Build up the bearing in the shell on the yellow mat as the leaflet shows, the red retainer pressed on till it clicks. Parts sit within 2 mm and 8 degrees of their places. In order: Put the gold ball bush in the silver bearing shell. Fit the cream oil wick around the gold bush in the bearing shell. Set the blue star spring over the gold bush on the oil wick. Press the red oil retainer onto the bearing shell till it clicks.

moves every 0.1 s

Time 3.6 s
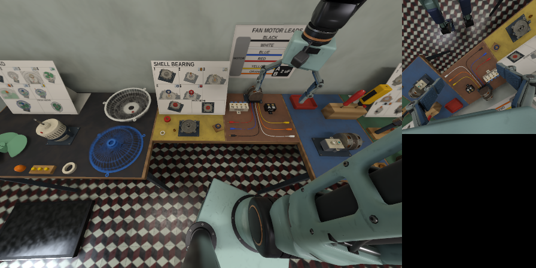C560 R565592341500600501408499540138e542504258

R500500500500500500460
R499500500500500500460
R497500500500501500460
R490500501500504500460
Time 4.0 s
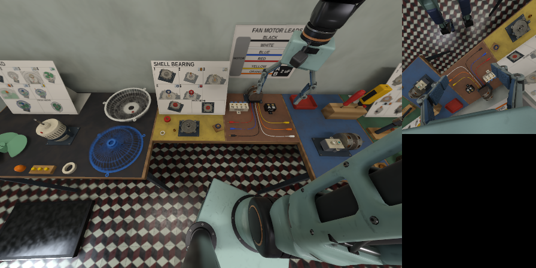C560 R563592341500600501409499541111e541504258

R482500503500506500460
R473500504500508500460
R466500505500510500460
R461500506500511500460
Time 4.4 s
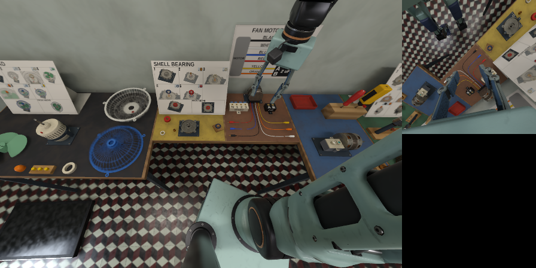C560 R551592343500600501415500553053e540504257

R460500506500511500468
R460502506500510500500
R460506506500510501500
R460513506500511501500
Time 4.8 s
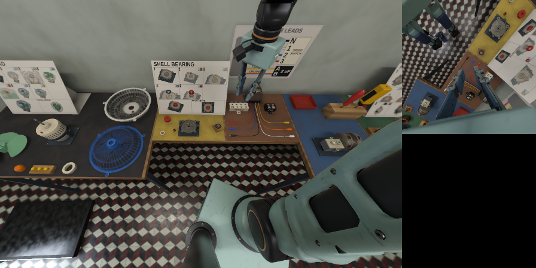C560 R535593345500600500424500564028e538504259

R460522506500511500500
R460529506501510500500
R460533505501510501500
R460533505501510501500
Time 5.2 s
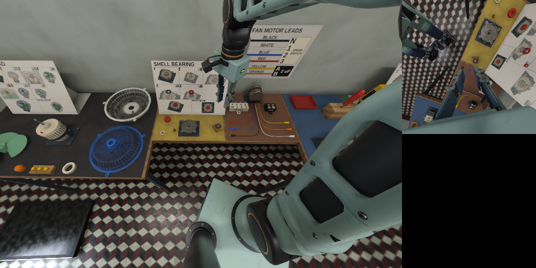C560 R516607347500600500437500577028e534506266

R460534506500511501500
R460534506500511501500
R461534506501510501500
R460534505501510500500
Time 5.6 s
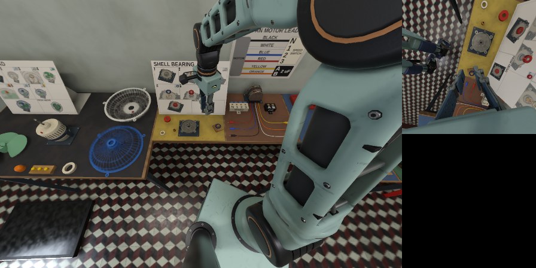C560 R498622349500600500450500587028e527510276

R460534506501510500500
R460534506501511501500
R461534506500511501500
R460534506500510501500
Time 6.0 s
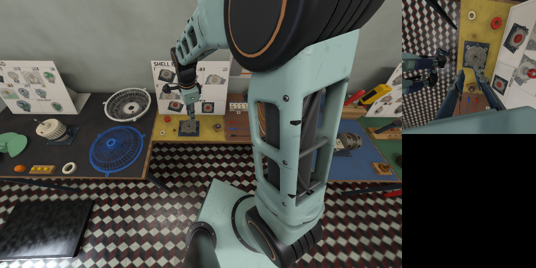C560 R480637352501600499465501594028e516517287

R460534506501510501500
R460534506501511500500
R461533506501511500500
R465532505501510501500
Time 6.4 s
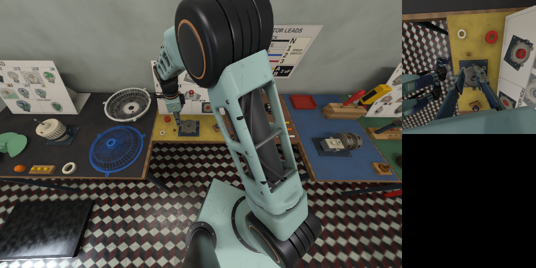C560 R463652354501600499481501598028e503528295

R472527504501509501500
R481519503501506501500
R489511502501503501500
hold
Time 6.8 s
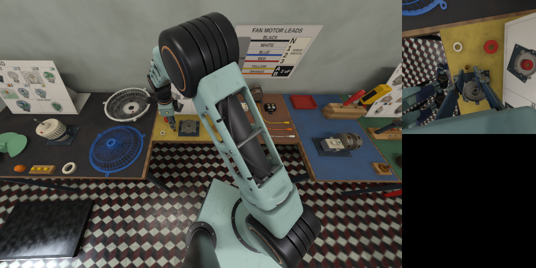C560 R456660355500600500489500599028e496536298

R500500500
R500500500500500500500
hold
hold
R500501500
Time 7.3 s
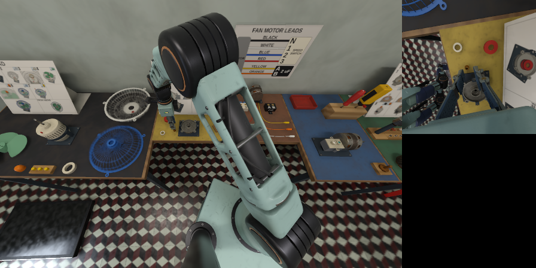C560 R456660355500600500489500599028e496536298

R500505499
R501510497
R501513496
R500513496
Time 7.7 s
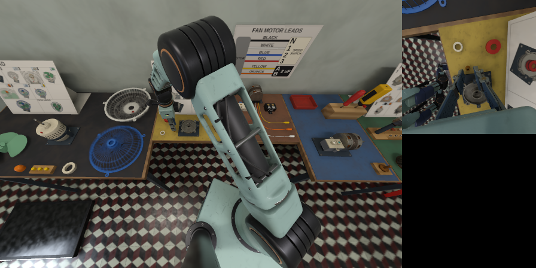C560 R456663354500600500489500599028e495537299

R500512498
R500512499
R500509500
R500506500
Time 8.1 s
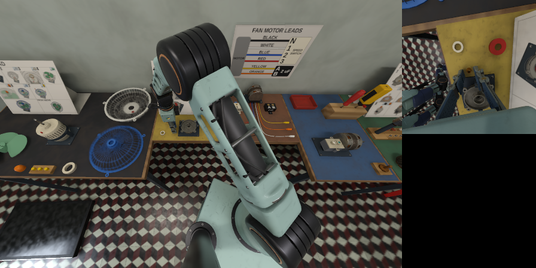C560 R456668353500600500489500599028e493540300

hold
hold
R500500500500500500481
hold
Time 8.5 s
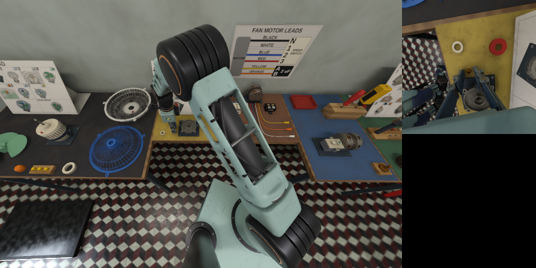C560 R456669353500600500489500599027e493540301

hold
hold
hold
hold
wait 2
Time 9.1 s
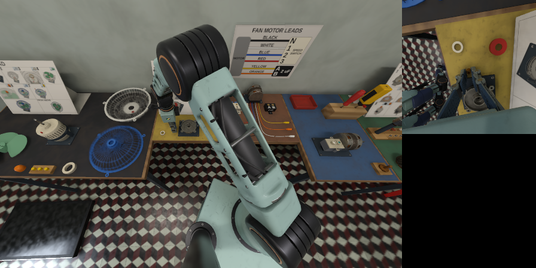C560 R456669353500600500489500599015e493540301

R500493500
R500485500
R503474501
R509469502
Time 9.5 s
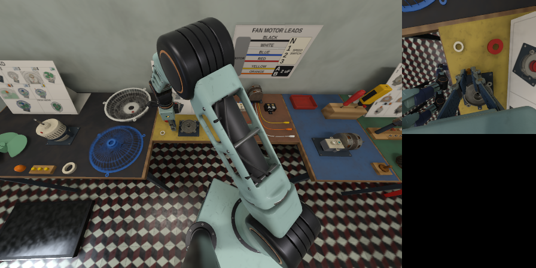C560 R456663353500600500488500599015e495536298

R522477504
R534490506
R540499508
R539503508
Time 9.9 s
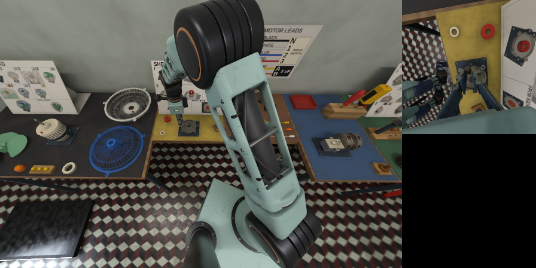C560 R469657356500600500488500599015e503530298

R527505505
R514505502
R505503501
hold
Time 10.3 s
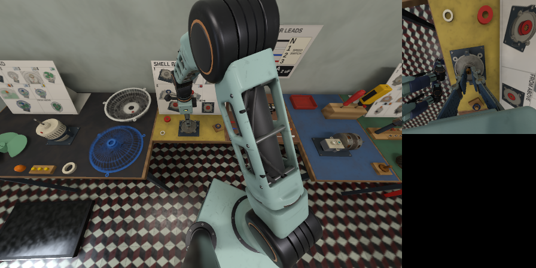C560 R477658358500600500489500599015e506530299

hold
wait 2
R500501500
R501503500
R501505501
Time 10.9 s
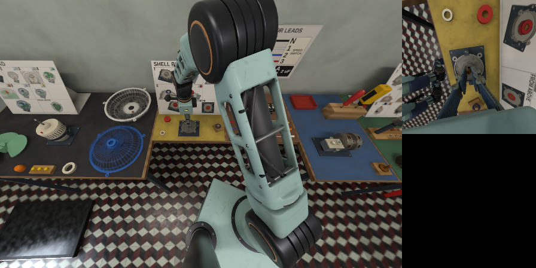C560 R477659358500600500489500599015e506530300

R500506501
R500506500
R500505500
R500504500
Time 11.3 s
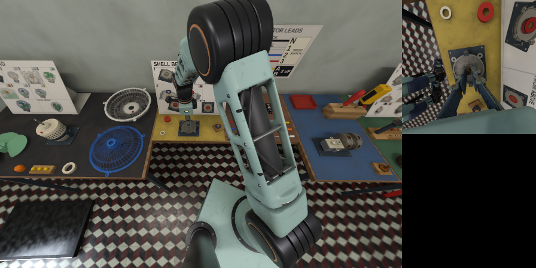C560 R477661358500600500489500599015e505532301

R500503500500500500510
R500502500500500500507
hold
hold
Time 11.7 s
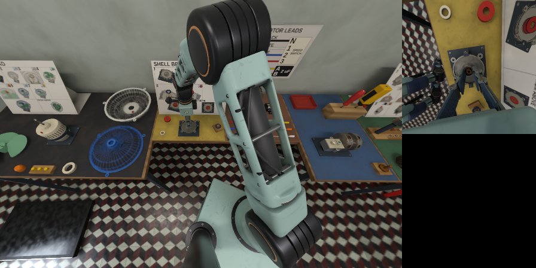C560 R477662358500600500489500599022e505532301

hold
hold
R500495500500500500518
R498490499
R489490497
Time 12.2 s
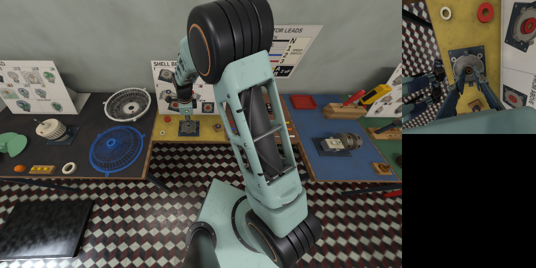C560 R477660358500600500489500599030e506531300

R478494496
R464497493
R454499490
R450500489
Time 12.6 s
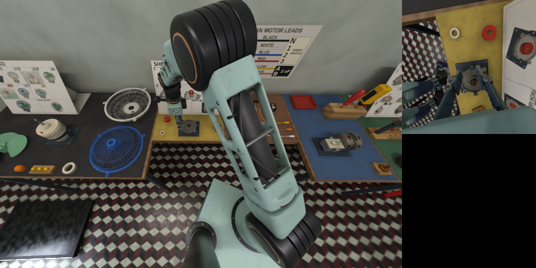C560 R463658355500600500489500599040e499533298

R449502489
R453507491
R459512491
R473512494
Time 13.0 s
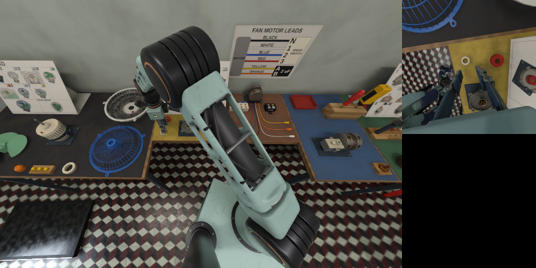C560 R443661350501600500489501599040e488540296

R485509497
R495505500
R499502500
hold
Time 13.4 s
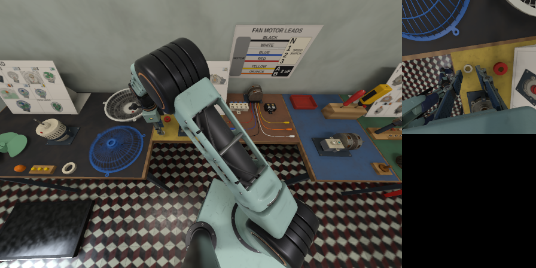C560 R439664349500600500489500599040e486543296

hold
hold
R500504499
R500509498
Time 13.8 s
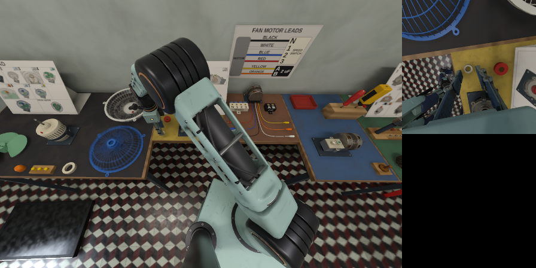C560 R439665349500600500489500599040e485543296

R500512498
R500511499
R500508499
R500506500
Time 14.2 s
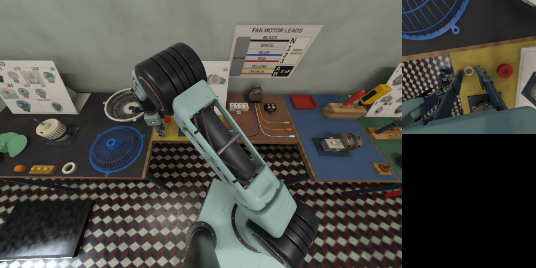C560 R439669348500600500489500599040e484545297

R500503500
hold
R500500500500500500482
hold
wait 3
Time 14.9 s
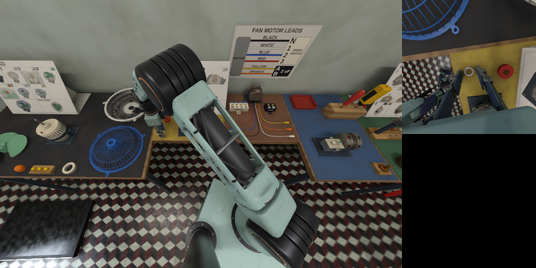C560 R439670348500600500489500599040e484545297

hold
hold
hold
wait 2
R500500500500500500493
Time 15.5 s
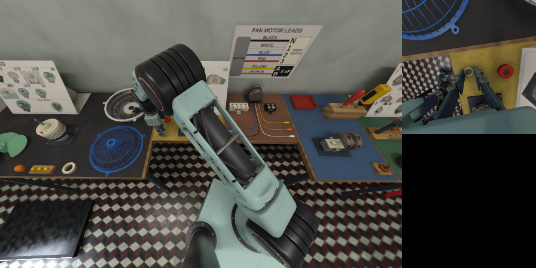C560 R439670348500600500489500599027e484545297

hold
hold
R500500500500500500504
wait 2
R503494501
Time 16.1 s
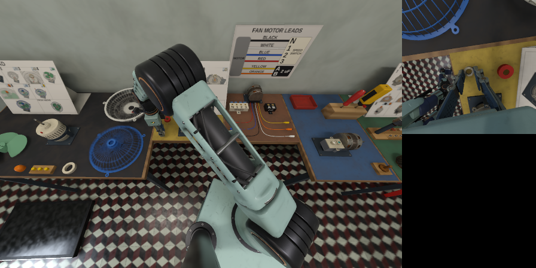C560 R439670348500600500489500599027e484545297

R508487502
R519476504
R530470507
R540475509
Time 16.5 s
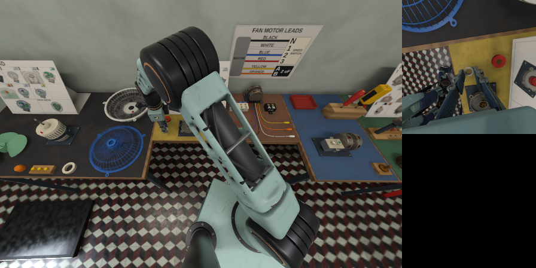C560 R447661350500600500489500599027e490538296

R545487510
R546496511
R545499510
R542501509
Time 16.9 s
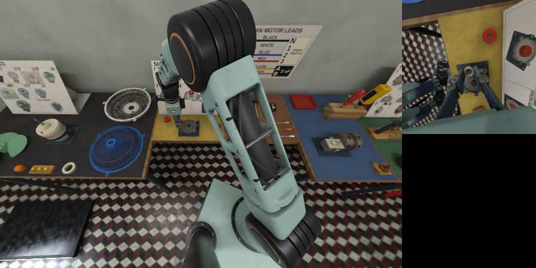C560 R466657355500600500488500599027e501531297

R535501508
R522502506
R512502503
hold
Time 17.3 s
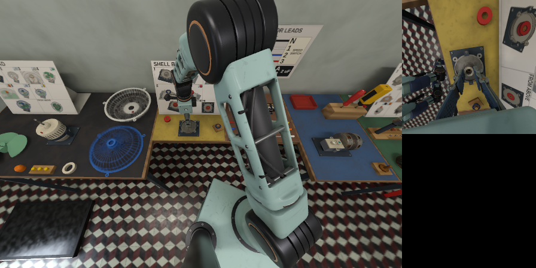C560 R477658358500600500489500599027e506530299

hold
hold
hold
hold
R500501500
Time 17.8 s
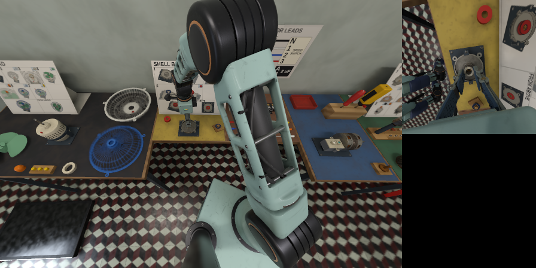C560 R477658358500600500489500599027e506530299

R500504500
R500506500
R500506500
R500505500
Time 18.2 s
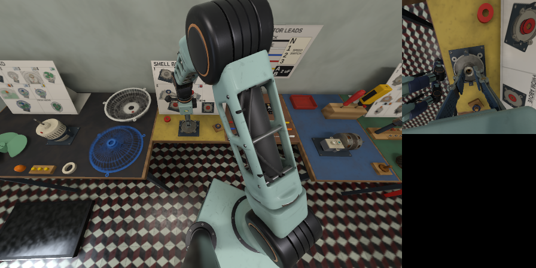C560 R477660358500600500489500599027e505531300

R500505500
R500505500
R500504500500500500510
R500503500500500500507
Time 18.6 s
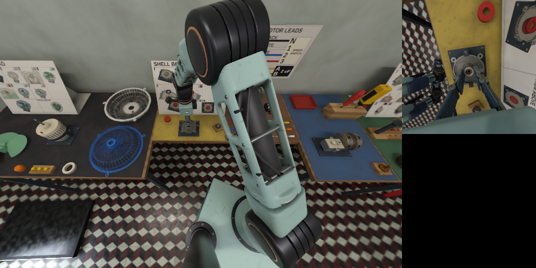C560 R477662358500600500489500599027e505532301

hold
hold
hold
hold
R501496500500500500512
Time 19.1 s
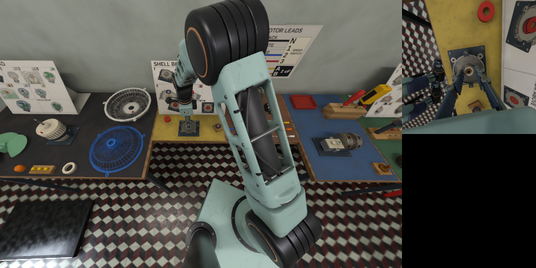C560 R477662358500600500489500599034e505532301

R503492500
R513493500
R526497500
R541499500
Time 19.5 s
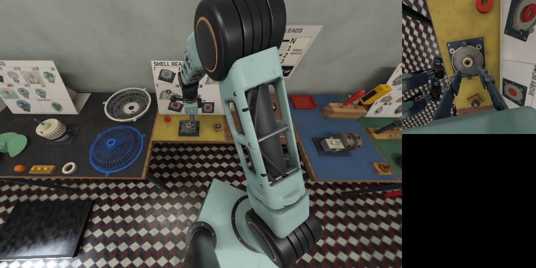C560 R485660358500600500488500599046e508529300

R550499499
R555499500
R554500500
R550501500
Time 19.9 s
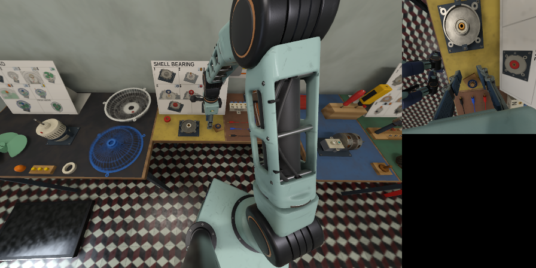C560 R509660358500600500489500599046e519525300

R545501499
R531501500
R517502500
R506502500
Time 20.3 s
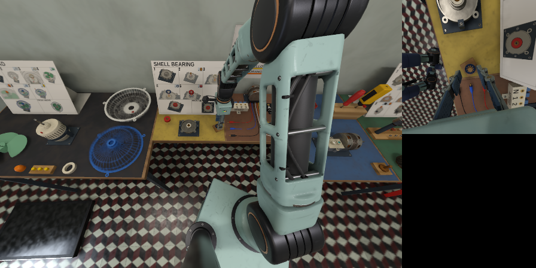C560 R520661358500600500488500599046e526524301

hold
hold
hold
hold
R500504501
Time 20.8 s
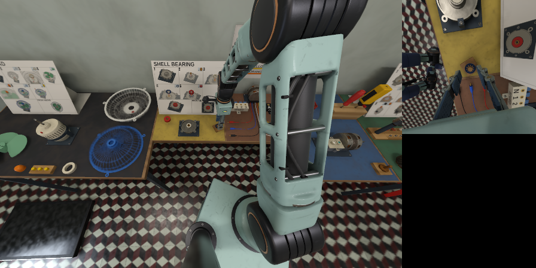C560 R520661359500600500489500599046e526525301

R500509502
R500511503
R501510502
R501508501
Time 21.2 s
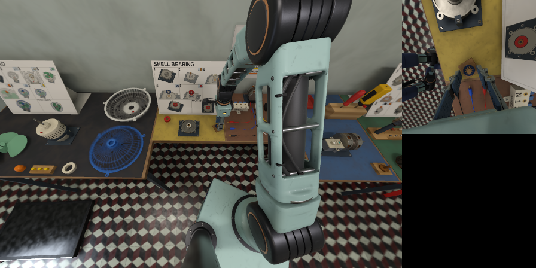C560 R521665359500600500489500599046e526527304

R500506500
hold
hold
R500500500500500500482
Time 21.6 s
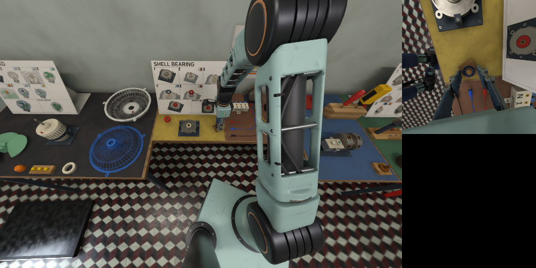C560 R521666359500600500489500599046e526528305

hold
hold
hold
hold
hold
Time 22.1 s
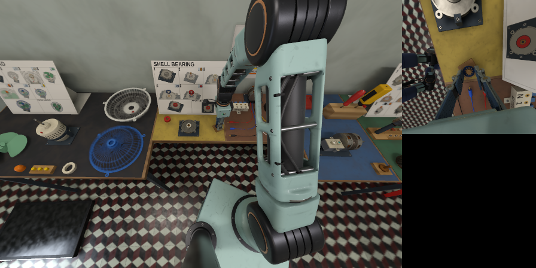C560 R521666359500600500489500599032e526528305

R500500500500500500493
R500500500500500500504
hold
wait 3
R499492500
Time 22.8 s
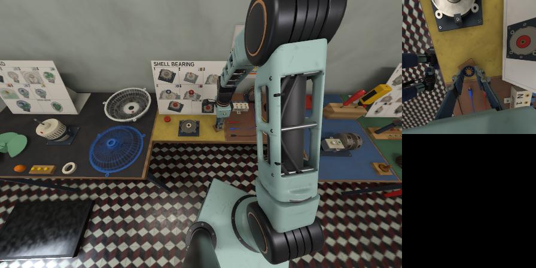C560 R521666359500600500489500599032e526528305

R497484500
R487481500500501500500
R474483500500502500500
R460490500500503500500
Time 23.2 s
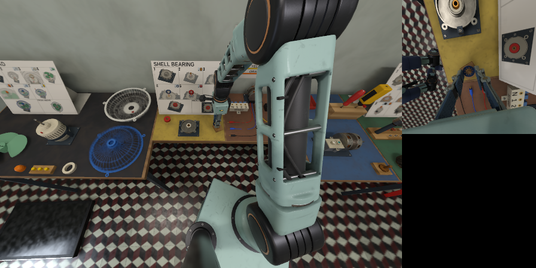C560 R515659359500600500490500600032e523525301

R450497499500504500500
R445501499500504500500
R444500499500504500500e475508499
R448500499500504501500
